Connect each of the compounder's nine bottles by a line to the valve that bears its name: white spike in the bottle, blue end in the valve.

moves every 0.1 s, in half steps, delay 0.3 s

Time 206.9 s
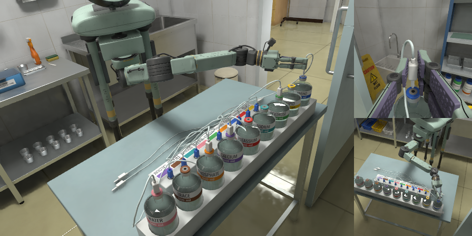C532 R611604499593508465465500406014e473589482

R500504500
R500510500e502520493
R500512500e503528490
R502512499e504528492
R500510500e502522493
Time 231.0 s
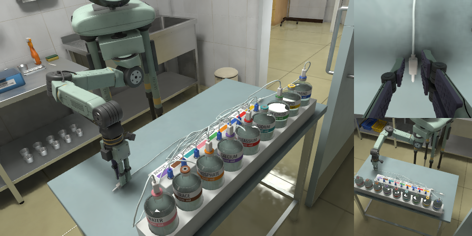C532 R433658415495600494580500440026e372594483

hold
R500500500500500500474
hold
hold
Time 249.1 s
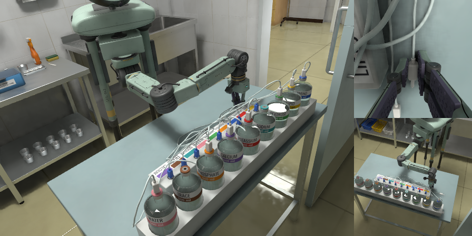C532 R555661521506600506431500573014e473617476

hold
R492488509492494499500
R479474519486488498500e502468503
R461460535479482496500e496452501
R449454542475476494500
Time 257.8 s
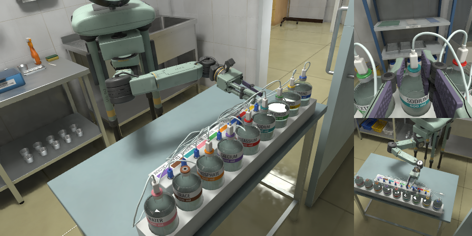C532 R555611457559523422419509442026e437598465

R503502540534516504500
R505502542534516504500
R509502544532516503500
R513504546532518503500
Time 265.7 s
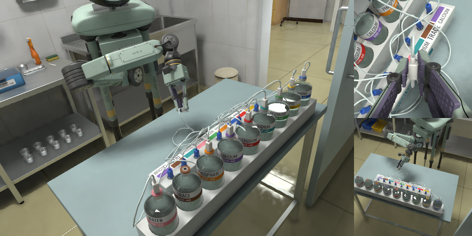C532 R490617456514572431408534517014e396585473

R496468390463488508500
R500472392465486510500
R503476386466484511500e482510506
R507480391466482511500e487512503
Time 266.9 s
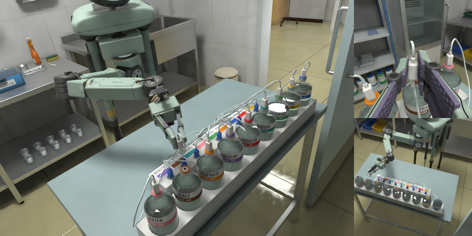C532 R489602387532514406405506469014e384595475

hold
hold
hold
R507504512
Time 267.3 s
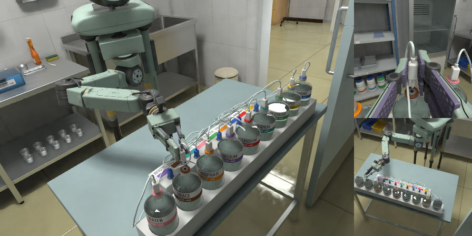C532 R490604380539508408408500461014e384600473

R513506523
R516506528
R514508525
R509514515
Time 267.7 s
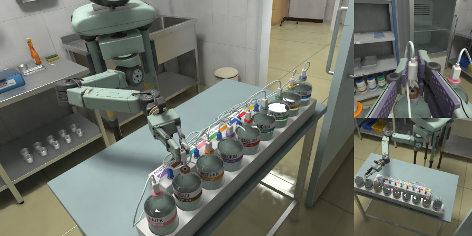C532 R491605381539508408408500461014e384600473

R504518505
R500506500
R498490497
R494486492
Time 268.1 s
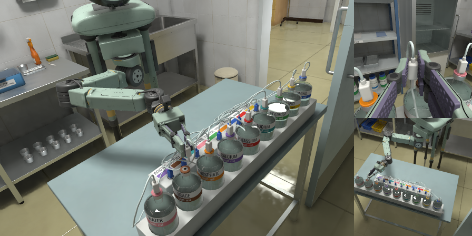C532 R494607386539508408408500461014e385602473

R492494486
R489500479
R486500475
R488500481
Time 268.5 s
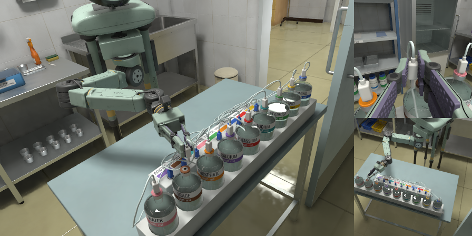C532 R494606385539508408408500461014e385601473

R491500489
R496500495
hold
hold
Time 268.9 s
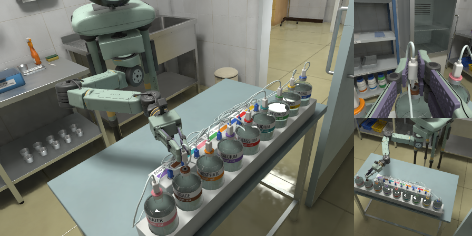C532 R491606381539508408408500461014e384601473

hold
R502500499500486500500
R500500497500472500500
R496500495500464500500
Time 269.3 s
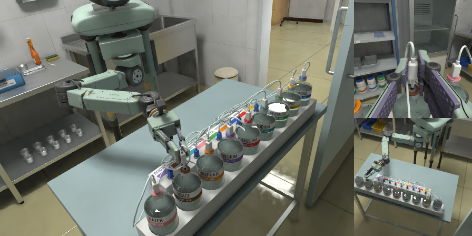C532 R491606380539508408408500461014e384601473

R496500498500462500500
R496500498500462500500
R496500498500462500500
R498498497500464500500
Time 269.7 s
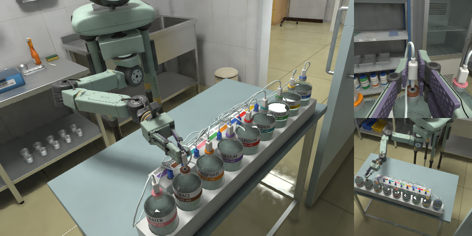C532 R491606380556508418417500444014e379602476

R499500498500468500500
R499500498500480500500
hold
hold
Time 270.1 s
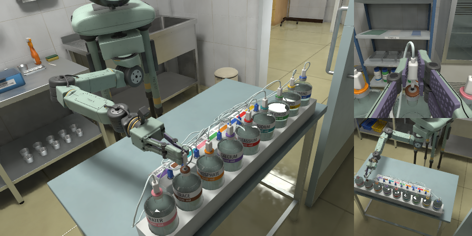C532 R490606379578508437437500422014e376597479

hold
hold
R500498503498500501500
R500498503497500502500
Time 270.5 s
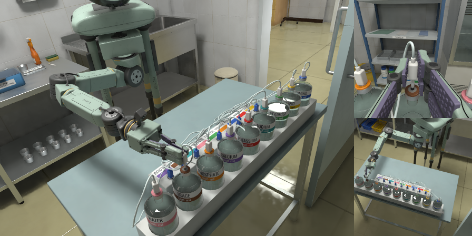C532 R490606379580508440440500420014e377596479

R500502503
R500508500
R500512500
R500512500
R500512500
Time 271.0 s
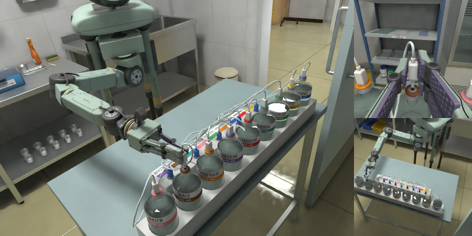C532 R490606379580508440440498420014e376596479

R500512500
R500512500
R500514500
R500518500
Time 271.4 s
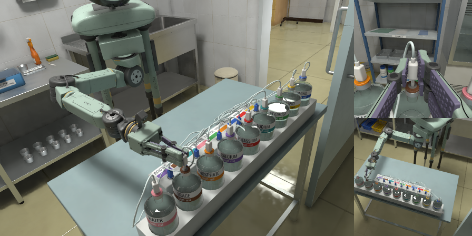C532 R490608379580508440440498420014e376598479

R500516500
R500514500
R500518500
R500522500
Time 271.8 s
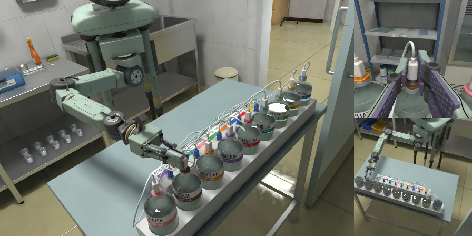C532 R490610379580507440440498420014e375601478

R502524499
R502522499
R500522500
R500528500
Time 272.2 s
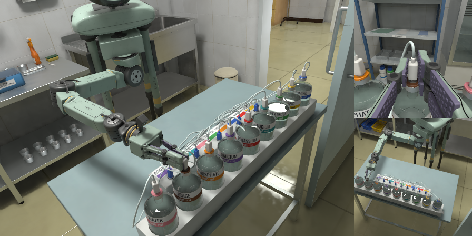C532 R490612379579507440440498420014e375603478

R502532499
R502536499
R502540499
R500506497502500503500
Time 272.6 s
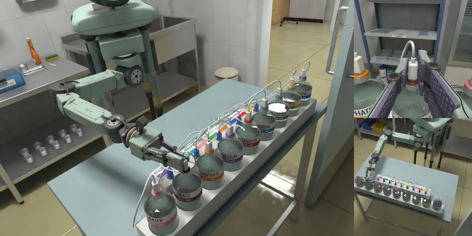C532 R490612379580506440440498420014e375605478

hold
hold
R500506500
hold
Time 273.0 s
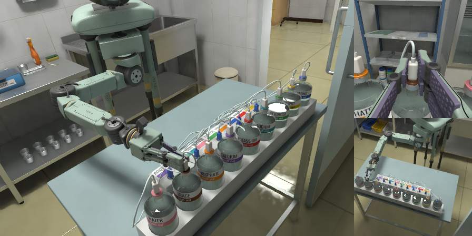C532 R490612379580504440440497420014e375607477

hold
R500502500505500504500
R500498500
hold
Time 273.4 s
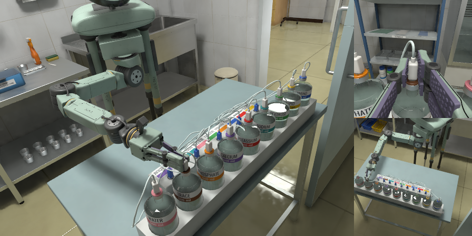C532 R490612379580505440440497420014e375605478

hold
R501498502500500500512
hold
R500500500
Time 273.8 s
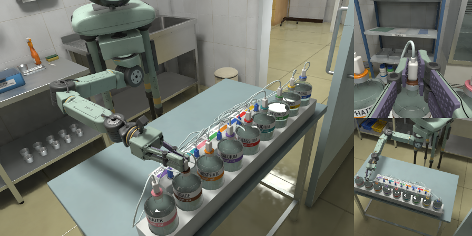C532 R490612379579507440440498420014e375602478

hold
R498500501
R489500509
R476500518
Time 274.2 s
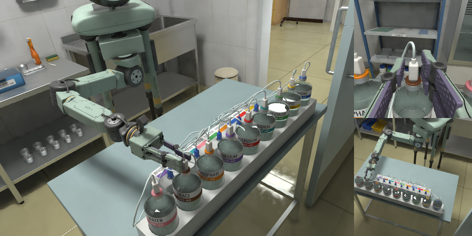C532 R490612379579507440440498420026e375602478

R456496531
R441492545
R429482555
R419474562500498500534
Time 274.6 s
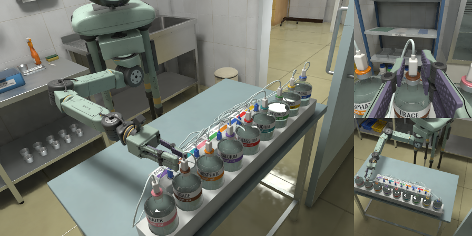C532 R486612382579508440440498420026e373602480

R419466562
R422460560
R438464548
R454470535
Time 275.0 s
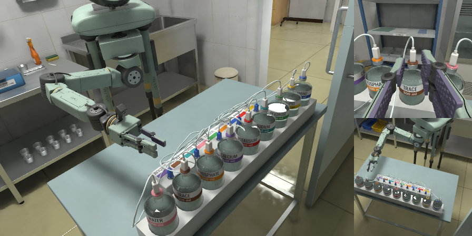C532 R471608394579508440440498420027e360599492

R476482518
hold
hold
R502500499500500500500
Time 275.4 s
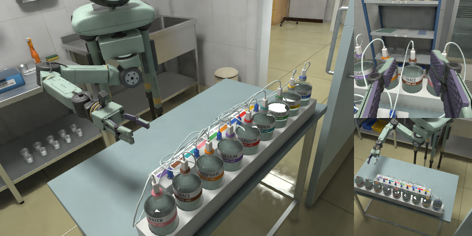C532 R459601403579508440440498420059e351592507

R500500500
hold
hold
hold
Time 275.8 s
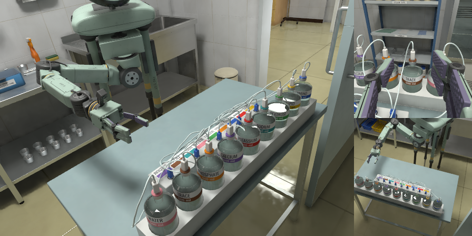C532 R458600403580508440440498420060e351591508

hold
hold
hold
hold
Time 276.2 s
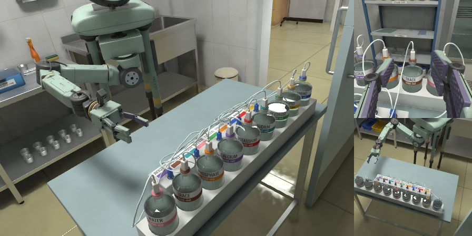C532 R458600403580508440440498420060e351591508

hold
hold
hold
hold
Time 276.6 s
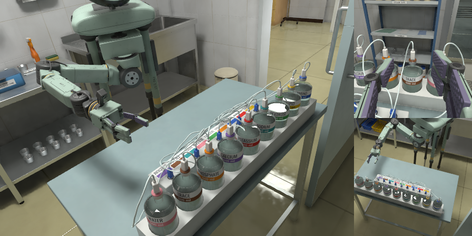C532 R458600403580508440440498420060e351591508

done
